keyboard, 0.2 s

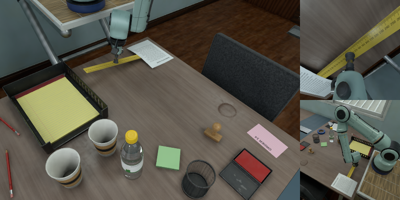R -129 634 796, -14 98 -12, -97 -16 -17, 0. Camera 673, 4 74 67, 100 -5 0

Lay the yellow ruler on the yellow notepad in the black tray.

> a21 r20 s20 i3 l3
